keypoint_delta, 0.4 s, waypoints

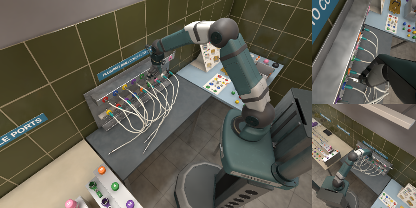R -42 693 820, -64 76 -15, 68 64 36, 0, tips 13 42 124, 18 50 125, 6 44 67. Base. Camera 983, 1 75 66, 100 -1 0

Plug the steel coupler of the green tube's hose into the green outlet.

R483501513t503508498i501491497m500500501 B501500501
